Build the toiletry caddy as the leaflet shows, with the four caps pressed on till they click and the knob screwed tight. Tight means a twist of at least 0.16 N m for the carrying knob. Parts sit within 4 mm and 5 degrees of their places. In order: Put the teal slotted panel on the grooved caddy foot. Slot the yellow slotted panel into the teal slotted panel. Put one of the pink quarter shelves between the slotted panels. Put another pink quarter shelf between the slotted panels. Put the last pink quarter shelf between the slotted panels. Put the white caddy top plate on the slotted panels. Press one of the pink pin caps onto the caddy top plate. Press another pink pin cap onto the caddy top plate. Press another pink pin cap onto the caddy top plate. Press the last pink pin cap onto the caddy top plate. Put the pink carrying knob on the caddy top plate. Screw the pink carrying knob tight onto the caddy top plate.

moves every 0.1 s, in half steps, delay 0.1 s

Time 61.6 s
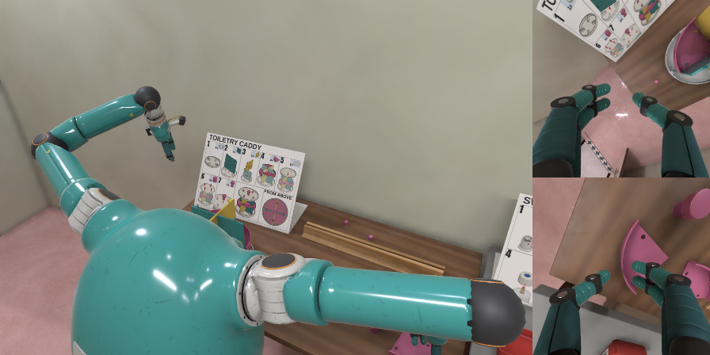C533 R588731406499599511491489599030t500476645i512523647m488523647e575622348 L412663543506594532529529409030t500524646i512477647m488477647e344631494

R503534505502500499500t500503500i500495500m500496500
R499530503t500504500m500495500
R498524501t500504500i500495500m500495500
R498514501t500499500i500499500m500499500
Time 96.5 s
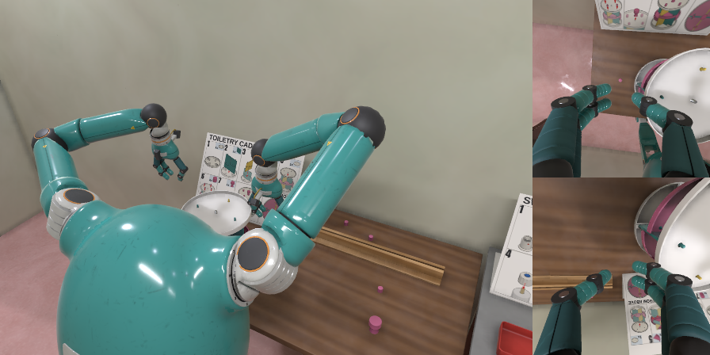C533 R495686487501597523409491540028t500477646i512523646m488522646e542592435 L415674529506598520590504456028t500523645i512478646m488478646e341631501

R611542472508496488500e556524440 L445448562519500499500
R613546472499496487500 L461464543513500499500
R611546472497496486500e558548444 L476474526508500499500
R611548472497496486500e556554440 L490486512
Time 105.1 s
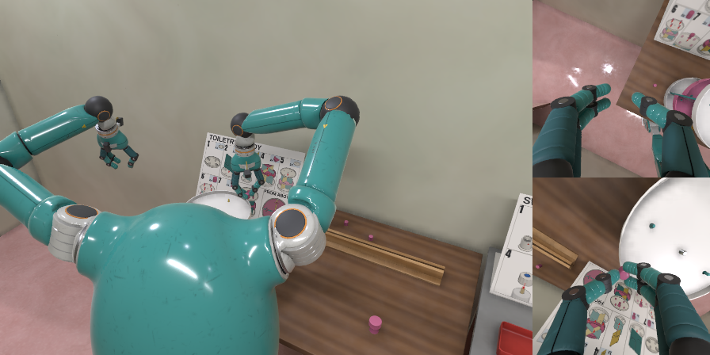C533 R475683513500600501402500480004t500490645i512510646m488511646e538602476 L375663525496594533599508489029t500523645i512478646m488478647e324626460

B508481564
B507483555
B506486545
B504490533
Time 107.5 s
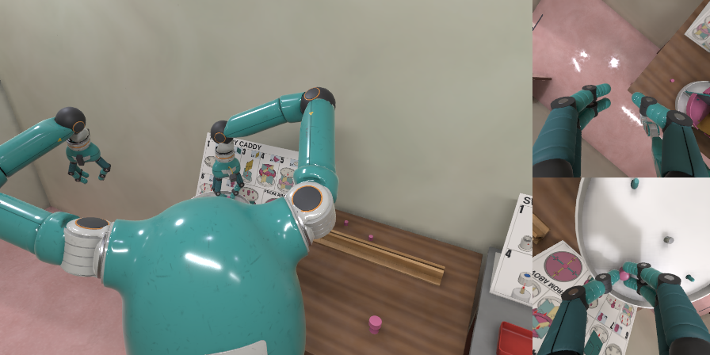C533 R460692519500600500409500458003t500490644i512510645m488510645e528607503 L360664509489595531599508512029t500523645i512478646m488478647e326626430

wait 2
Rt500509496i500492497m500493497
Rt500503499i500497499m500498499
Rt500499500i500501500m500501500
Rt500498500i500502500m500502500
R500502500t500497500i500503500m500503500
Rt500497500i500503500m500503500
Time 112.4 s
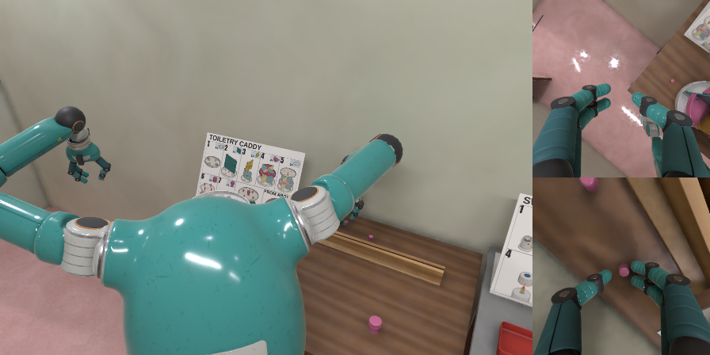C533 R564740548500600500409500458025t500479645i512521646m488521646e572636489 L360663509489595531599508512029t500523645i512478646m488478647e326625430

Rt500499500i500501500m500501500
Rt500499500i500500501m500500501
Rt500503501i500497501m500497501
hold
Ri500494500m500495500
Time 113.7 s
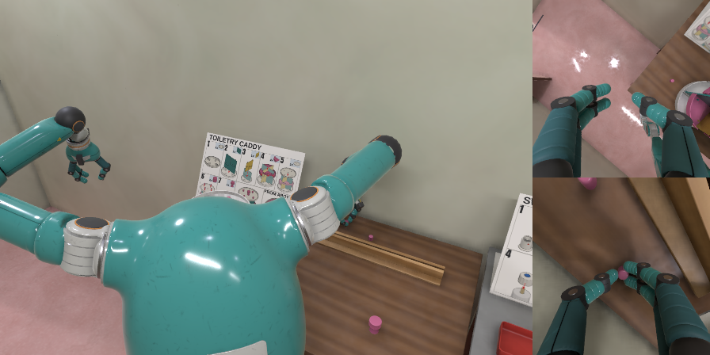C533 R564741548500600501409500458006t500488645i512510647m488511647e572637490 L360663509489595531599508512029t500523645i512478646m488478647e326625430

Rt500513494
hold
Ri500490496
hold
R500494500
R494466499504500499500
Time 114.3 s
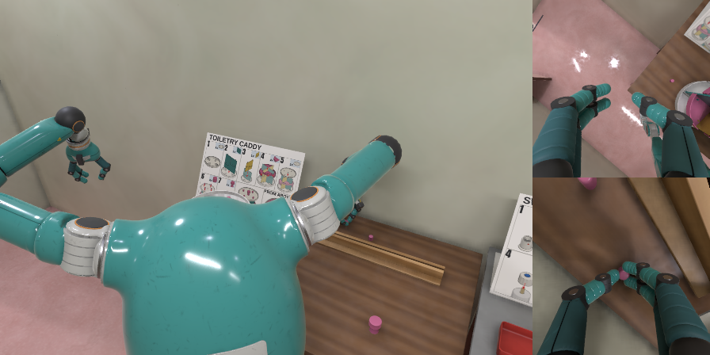C533 R564741548500600500409500458004t500490645i512510646m488511646e572637490 L360663509489595531599508512029t500523645i512478646m488478647e326625430

R489434496511500496500
R472416488524500491500e529422459
R453416480535500489500
R429416476538498491500
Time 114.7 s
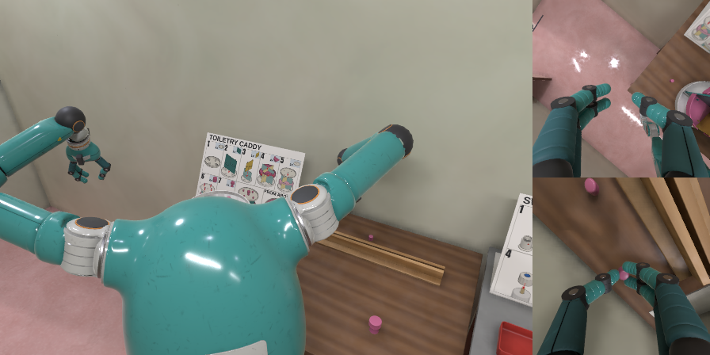C533 R559727546505599514409510459004t500490645i512510646m488511646e576626484 L360663509489595531599508512029t500523645i512478646m488478647e326625430

R412418472531498496500
R398426469520500502500
R390432470507500507500
R384438470500498510500e476470516
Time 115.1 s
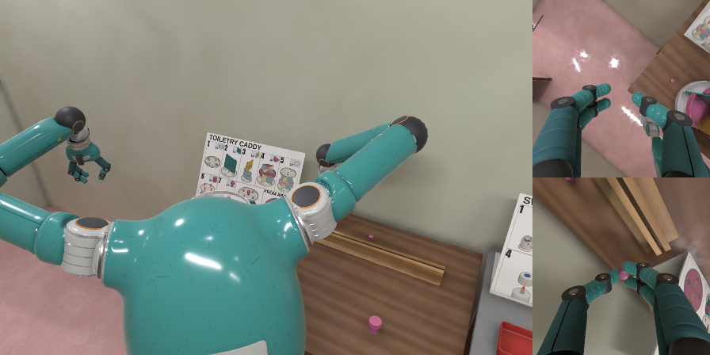C533 R540710540506594533410519461004t500490645i512510646m488511646e581617475 L360663509489595531599508512029t500523645i512478646m488478647e326626430

R382444470498498510500
R382448468498498510500
R382448468496498511500
R382448468496498511500
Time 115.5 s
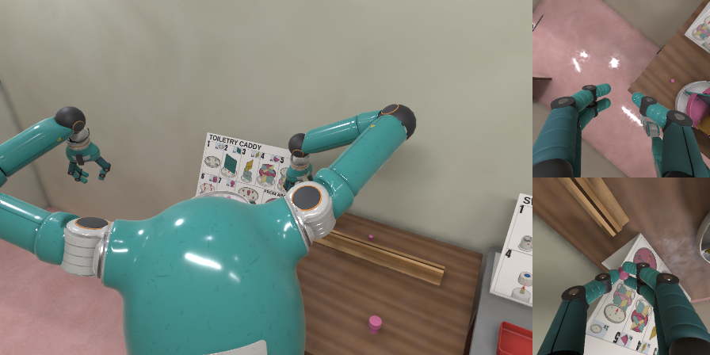C533 R514698534499595532409513460004t500490645i512510646m488511646e574611480 L360663509489595531599508512029t500523645i512478646m488478647e326626430

R382448468498498512500e442464533
R380448468498498512500
R380448468496498511500
R382450468496498511500
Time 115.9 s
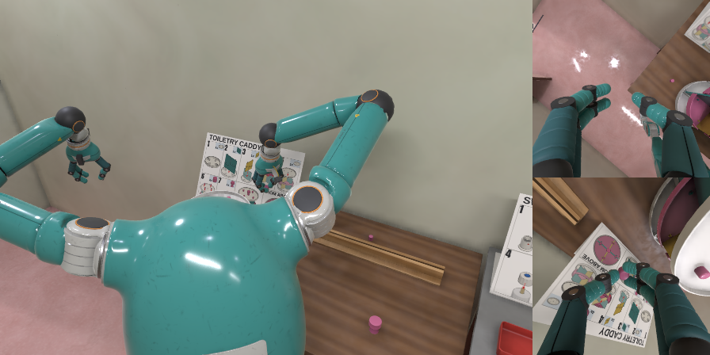C533 R488686526491595530409504458004t500490645i512510646m488511646e562604488 L360663509489595531599508512029t500523645i512478646m488478647e326626430

R382450468496498511500e422468525
R380452468492498509500e407470524
R376456467487500504500e397476524
R378474469477500493500e376490528
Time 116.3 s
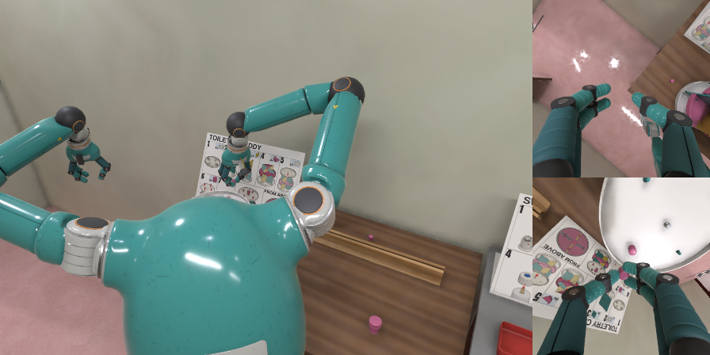C533 R462675519484595525410497457004t500490645i512510646m488511646e544597494 L360663509489594531599508512029t500523645i512478646m488478647e326625430

R377490473465500481500
R397516475466498477500
R427540479477498483500
R463548491487500491500
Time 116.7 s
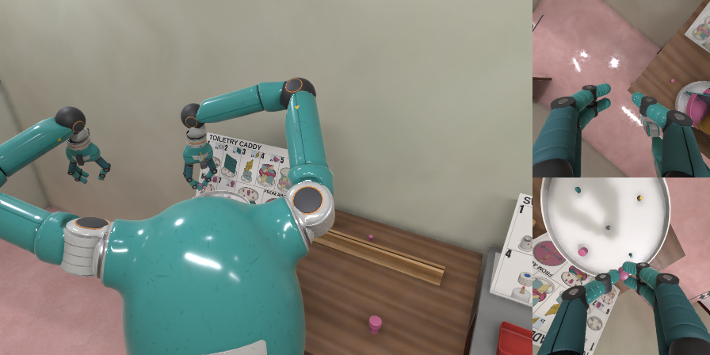C533 R438676513498600503410499457004t500490645i512510646m488511646e515599500 L359664509489595531599508512029t500523645i512478646m488478647e326626430

R486538497
R498522500e492504500
Re496496497
hold
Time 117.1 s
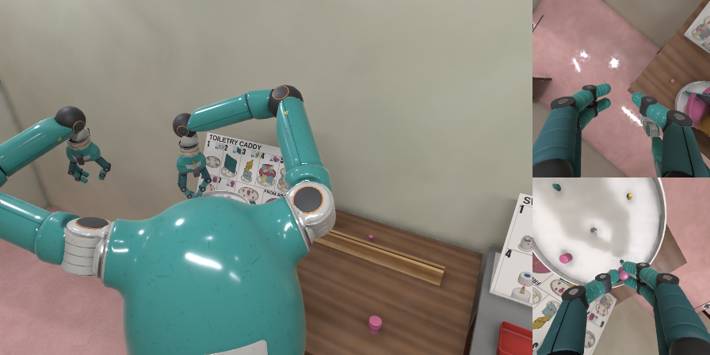C533 R436683512500600500409500458004t500490645i512510646m488511646e506605502 L360663509489594531599508512029t500523645i512478646m488478647e326626430

hold
hold
R502518500
R502536500
R502536500
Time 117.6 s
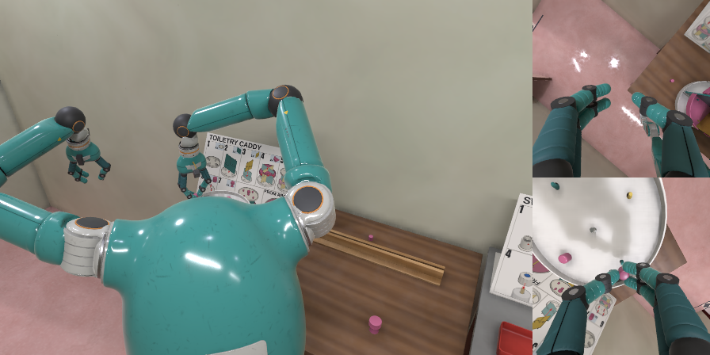C533 R436684512500600500409500458004t500490645i512510646m488511646e506605502 L360663509489595531599508512029t500523645i512478646m488478647e326625430

R500526500
R500522500
R500522500
R500522500
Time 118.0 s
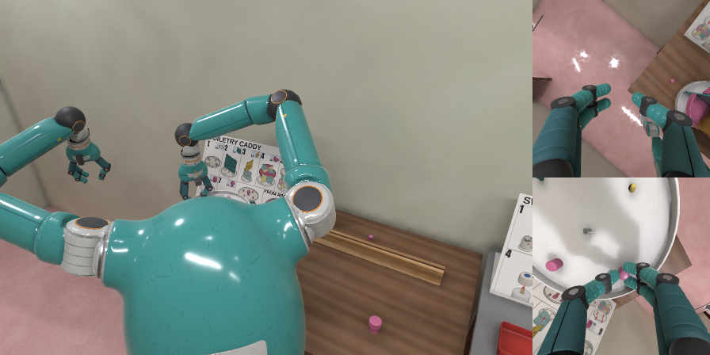C533 R436691512500600500409500458004t500490645i512510646m488511646e506608503 L360663509489595531599508512029t500523645i512478646m488478647e326625430

R500524500
R502522500
R502518500
R502508500
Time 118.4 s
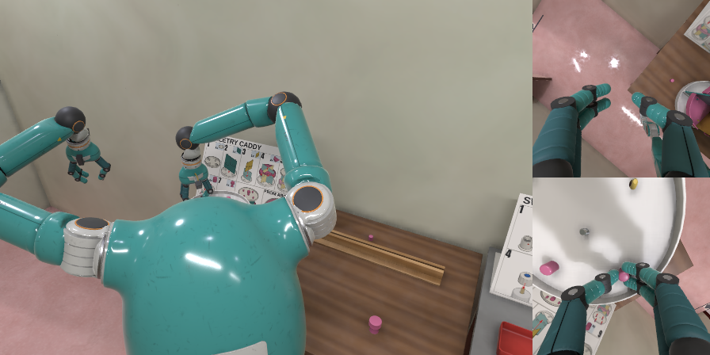C533 R436693512499600500409499458003t500489644i512509645m488510646e506610504 L360663509489594531599508512029t500523645i512478646m488478647e326625430

R500500500
R500498500
hold
hold
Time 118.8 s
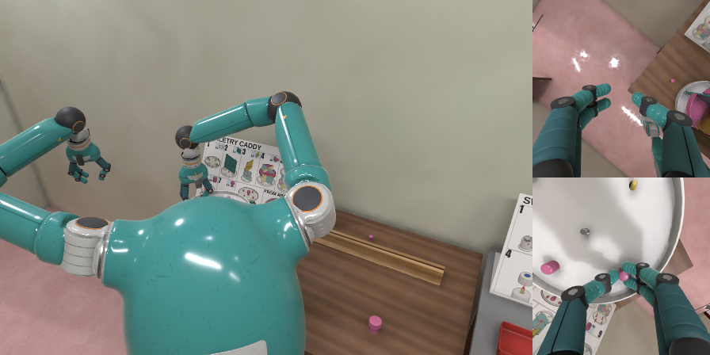C533 R436692512500600500409500458003t500489645i512509646m488510646e506610504 L360664509489595531599508512029t500523645i512478646m488478647e326626430

hold
Rt500510496i500493497m500493497
Rt500503499i500498499m500497499
Rt500499500i500501500m500501500
Rt500498500i500502500m500502500
Rt500497500i500503500m500503500
Rt500496500i500504500m500504500
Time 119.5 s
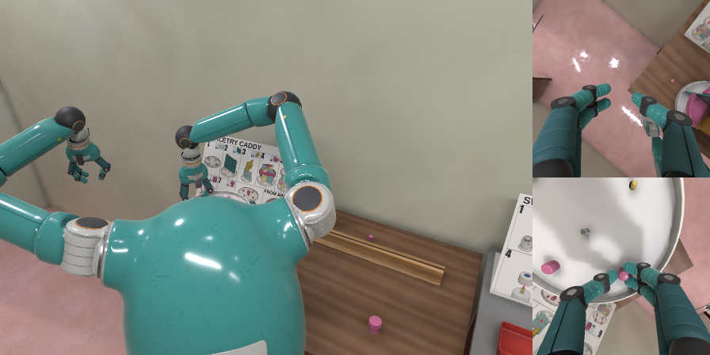C533 R436692512500600500409500458007t500487645i512510646m488512646e506610504 L360663509489594531599508512029t500523645i512478646m488478647e326625430

Rm500504500
Rt500499500i500503500m500503500
R500496500t500497500i500505500m500504500
R502470500t500493500i500508500m500507500e504478493
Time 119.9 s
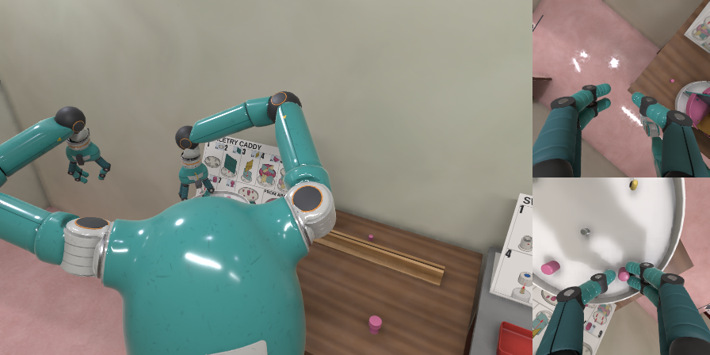C533 R436692512500600500409500458014t500484645i512514646m488516646e506610504 L360663509489595531599508512029t500523645i512478646m488478647e326625430

R509444504504504503500i500508501
R540430512516510513500t500495500
R575434523526514524500m500502501
R604462531532518525500e639454469
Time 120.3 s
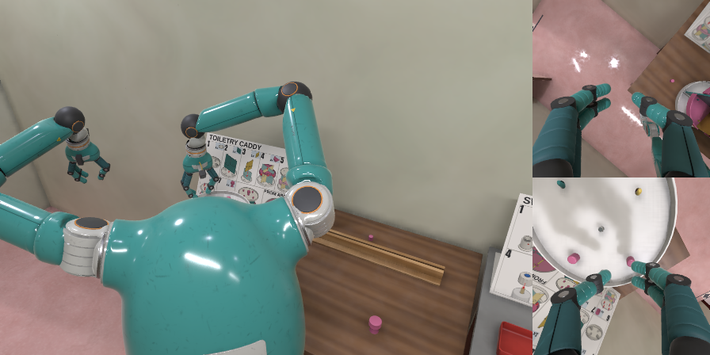C533 R441680514493599508408497462028t500477645i512522646m488522646e513602502 L359663509489594531599508512029t500523645i512478646m488478647e326626430

R619494536531522520500t500499500e635476466
R619516536520522512500e618500471
R617530538506522501500e597516477
R616534540501524496500e582520476
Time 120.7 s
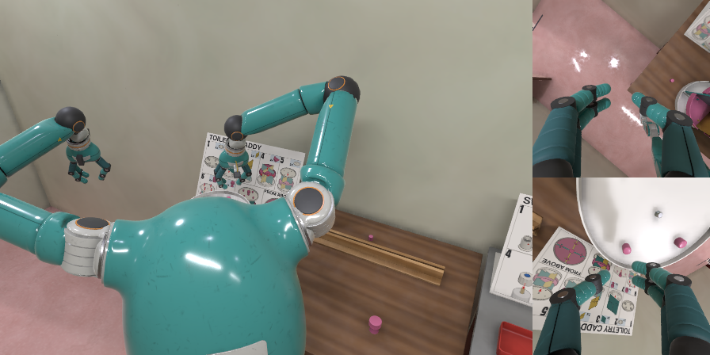C533 R466680522484595528403491476030t500476645i512522647m488523647e541597495 L360664509489595531599508512029t500523645i512478646m488478647e326626430

R619538538501526496500e577526475
R620544532501526496500e573526472
R619544528501528496500
R618540524500528498500
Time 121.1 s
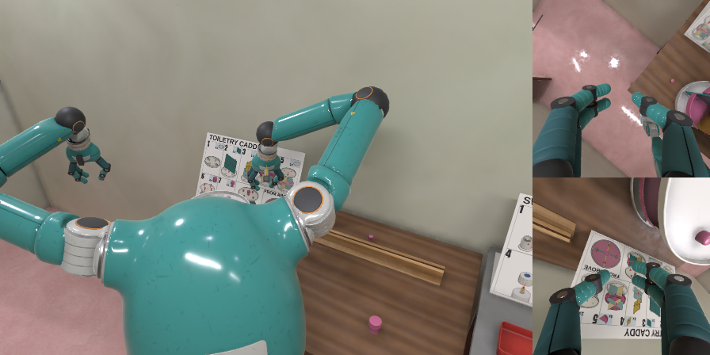C533 R492688530491595530400493495030t500476645i512522647m488523647e559602489 L360664509489595531599508512029t500523645i512478646m488478647e326626430

R621544516498528498500
R622544510499528496500
R622542504501528496500e557524452
R621542498501526496500e553520448
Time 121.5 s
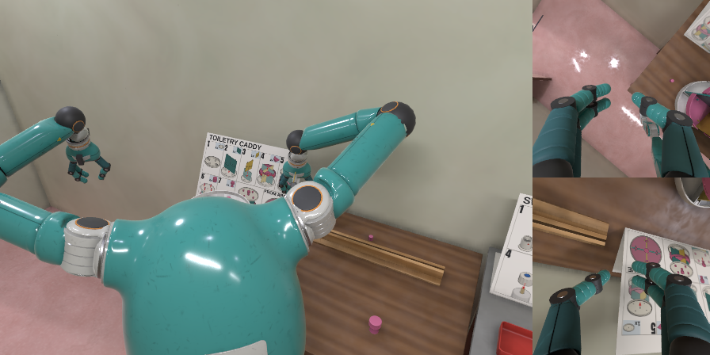C533 R518697533499595531401494516030t500476645i512522647m488523647e574609480 L360663509489594531599508512029t500523645i512478646m488478647e326626430

R620542492501526496500e549522447
R621542486501526496500e550528443
R620544483498526498500e544528444
R620546483496524499500
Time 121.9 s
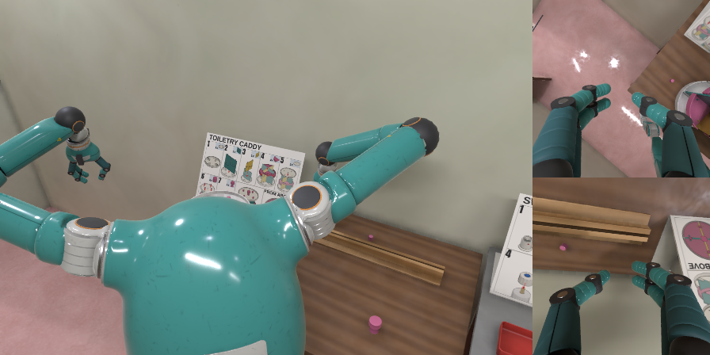C533 R545707531507595530406496535030t500476645i512522647m488523647e585614468 L360663509489595531599508512029t500523645i512478646m488478647e326626430

R617550485490522500500
R617554487474522507500
R610558490462520515500
R591560494466516518500
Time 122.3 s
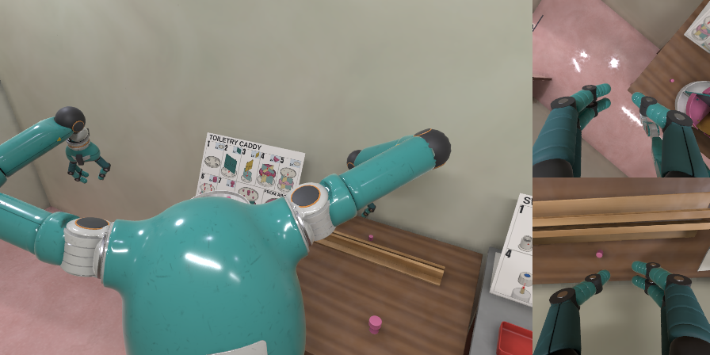C533 R570718527508598516414499550030t500476645i512522647m488523647e590618461 L360663509489594531599508512029t500523645i512478646m488478647e326626430

R569558493475512513500
R540548496486508507500
R517534497
R506518499
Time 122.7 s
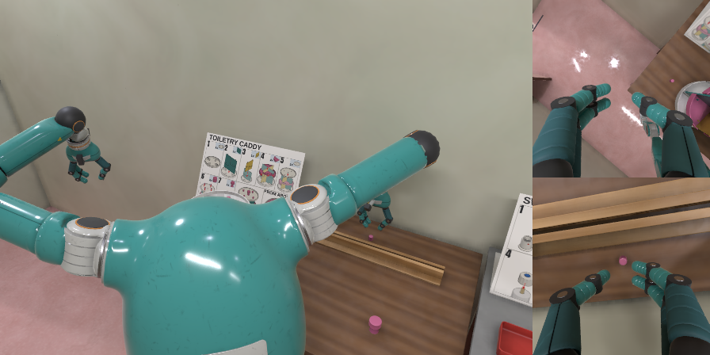C533 R583730526499600499418500557030t500476645i512522647m488523647e587623469 L360663509489595531599508512029t500523645i512478646m488478647e326626430

hold
hold
hold
R496524499
R495548497502502502500t500503500i500498500m500497500
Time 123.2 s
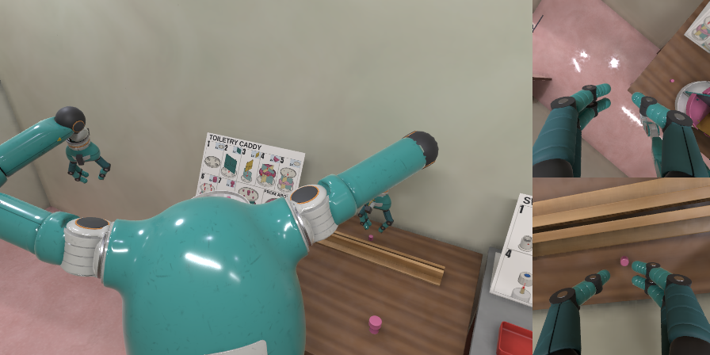C533 R583731526500600500418500557030t500476645i512522647m488523647e587624470 L360663509489594531599508512029t500523645i512478646m488478647e326626430

R496550497t500503499i500497499m500496499
R500536500t500503500i500498500m500498500
R500520500t500504499i500496499m500496499
Rt500500501i500499500m500501500
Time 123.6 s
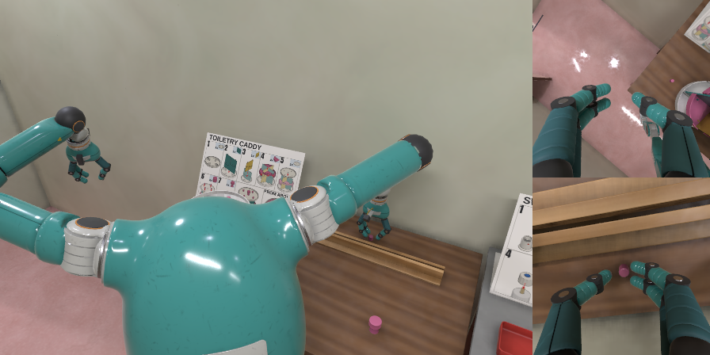C533 R582740526499600500418499558025t500478645i512520646m488520646e585629474 L360663509489595531599508512029t500523645i512478646m488478647e326626430

R500500502m500501500
Rt500502501i500497501m500497501
Rt500505500i500496501m500496500
Rt500506500m500495500
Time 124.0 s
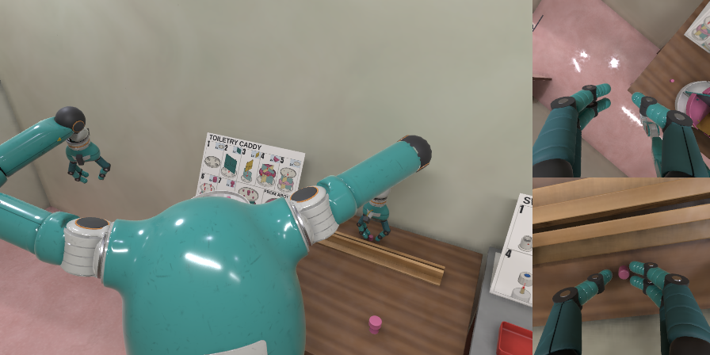C533 R582741526499600500419499558023t500479646i512519646m488520647e585629474 L360663509489594531599508512029t500523645i512478646m488478647e326626430

Rt500506500i500494500m500494500
Rt500505500i500494500m500495500
Rt500505500i500494500m500495500
Rt500506500i500494500m500494500
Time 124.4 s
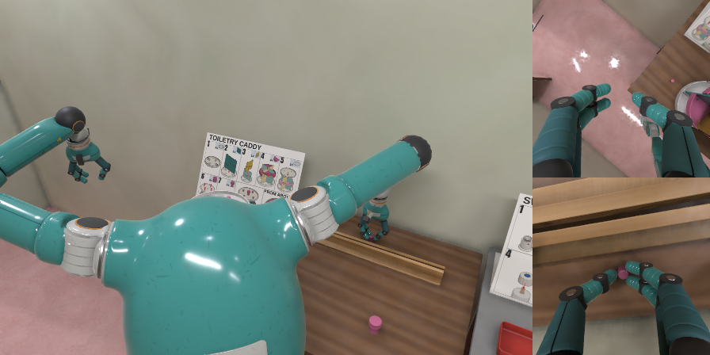C533 R582741526499600500419499558010t500486646i512513647m488513647e585629474 L360663509489595531599508512029t500523645i512478646m488478647e326626430

Rt500501499i500498499m500499499
Rt500506497i500494497m500496498
Rt500511494i500491495m500492496
Rt500515493i500488495m500489496
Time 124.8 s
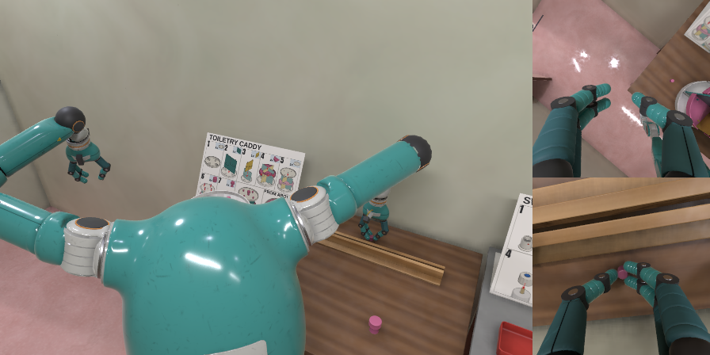C533 R582741526499600500419499558007t500487646i512511647m488511647e585629474 L360663509489595531599508512029t500523645i512478646m488478647e326626430

Ri500490496m500489496
hold
Rm500489495
hold
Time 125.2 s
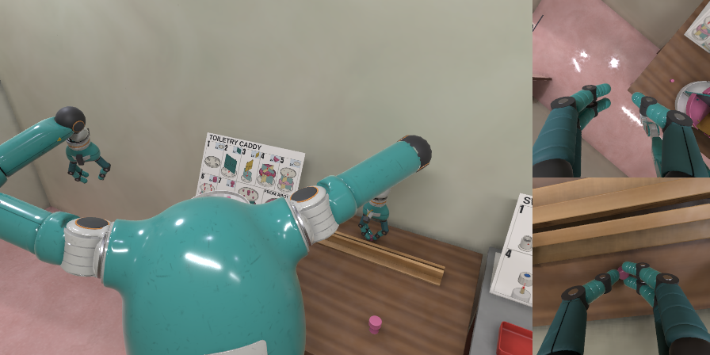C533 R582741526499600500419499558004t500489645i512509646m488511647e585629474 L360663509489595531599508512029t500523645i512478646m488478647e326626430

R500494500500500498500
R496466499505500497500
R487434502509500494500e522466453
R467414503521502486500e529460437
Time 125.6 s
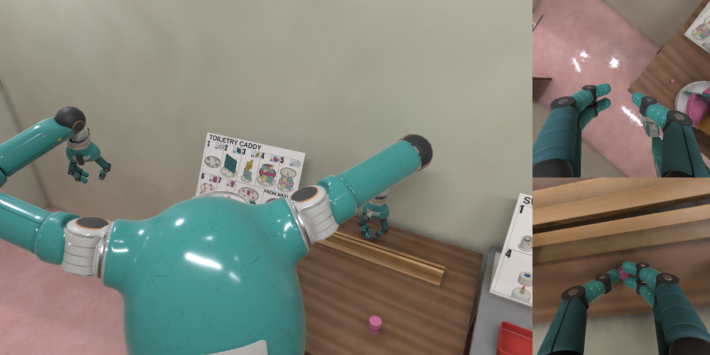C533 R582738526500600502418499558003t500489645i512509646m488510646e586627472 L360663509489595531599508512029t500523645i512478646m488478647e326626430

R444406507535502480500
R420410514536502485500
R402420521530502492500
R391432525518502500500
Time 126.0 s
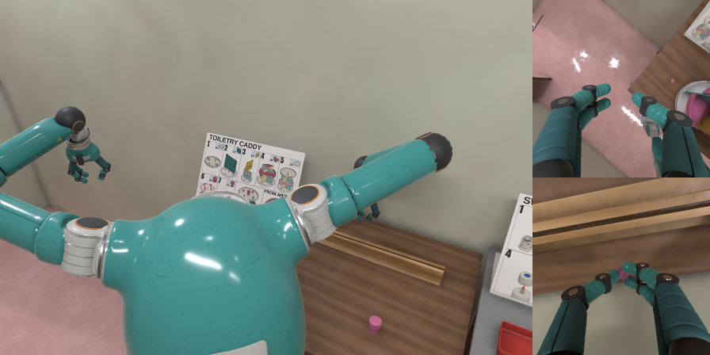C533 R571719528511597522419496558003t500489645i512509646m488510646e591620459 L360663509489594531599508512029t500523645i512478646m488478647e326626430

R385442526509502508500
R381450525504502513500
R378452518502502513500e464482556
R376452508502502513500
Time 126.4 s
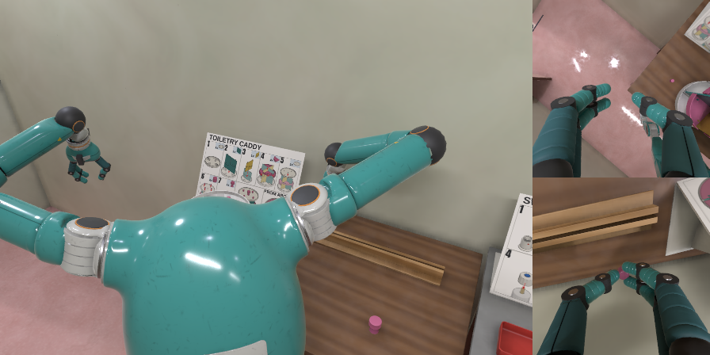C533 R546705533508595531420487559003t500489645i512509646m488510646e587618466 L360663509489595531599508512029t500523645i512478646m488478647e326626430

R376452497500502512500
R379454484500502512500
R381454474500502512500e454476544
R381454464498502512500e451472543
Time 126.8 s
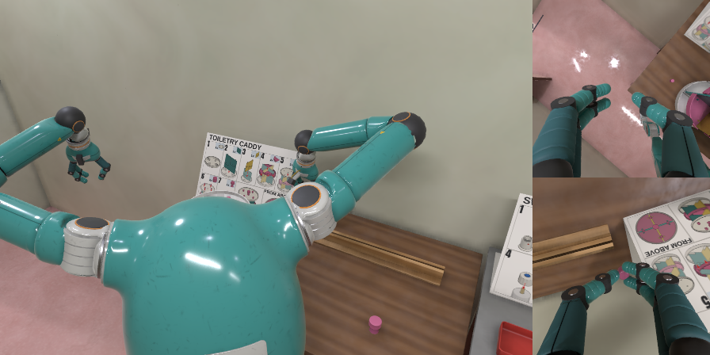C533 R519695533500595532422480560003t500489645i512509646m488510646e579614477 L360663509489595531599508512029t500523645i512478646m488478647e326626430

R382456458495500513500e445474542
R380462457495500513500e438478545
R378466459495502513500e427476547
R375476461492502511500e414478550
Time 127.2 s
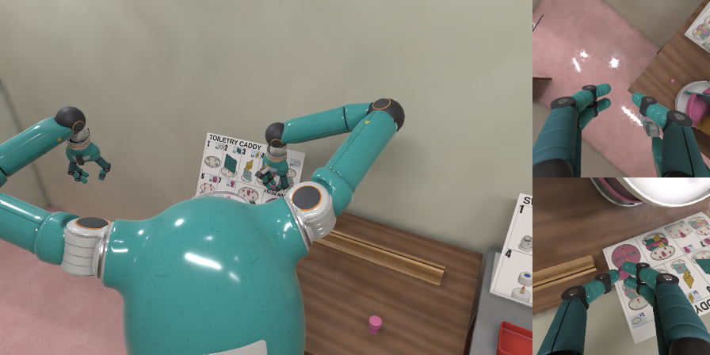C533 R493685524492595530425475561003t500489645i512509646m488510646e566608487 L360663509489594531599508512029t500523645i512478646m488478647e326626430

R374482466486500507500e398484551
R371488474474502497500e373490554
R369494480462502486500e349502551
R377500481466500485500e351512539
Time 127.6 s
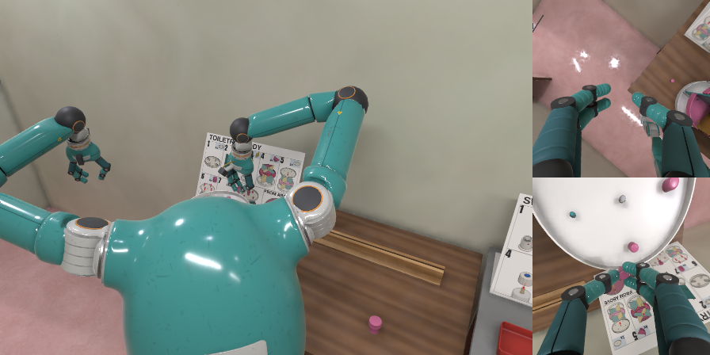C533 R466681517490598519427480565003t500489645i512509646m488510646e544604498 L360663509489595531599508512029t500523645i512478646m488478647e326626430

R395506483478500487500e375518522
R425508489489500492500e412516511
R452502494e449506502
R472508496e471508502
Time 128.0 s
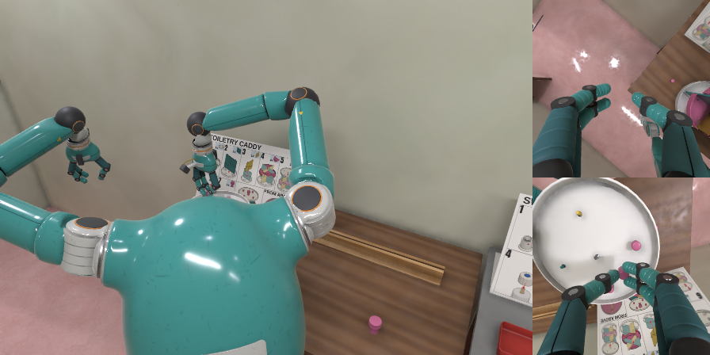C533 R444682513500600500426499567003t500489645i512509646m488510646e516607504 L359663509489594531599508512029t500523645i512478646m488478647e326625430

R478504498500500502500e480504500
R484502499
hold
hold
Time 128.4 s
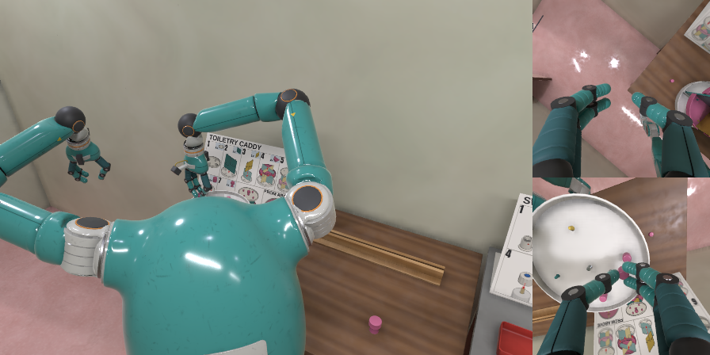C533 R438683512499600499426500567003t500489645i512509646m488510646e511608504 L360663509489594531599508512029t500523645i512478646m488478647e326626430

hold
hold
hold
B499502494
B496506483
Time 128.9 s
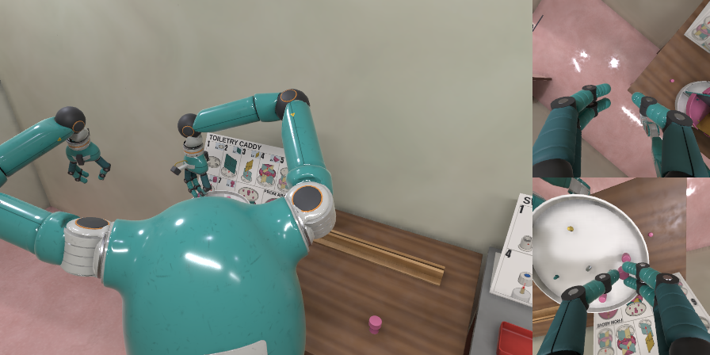C533 R438683512499600500426500567003t500489645i512509646m488510646e511608504 L360663509489595531599508512029t500523645i512478646m488478647e326626430

B493512469
Ri500492497m500489495 B491516457
B489520445
B487524436
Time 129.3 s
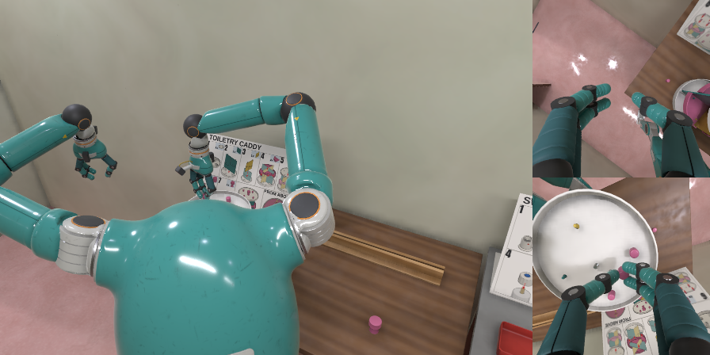C533 R443683511499600500432500573003t500489645i512509646m488510646e515608496 L365663514491595531600508503029t500523645i512478646m488478647e324626438

B486527430
B486528427
B486528426
B486527428
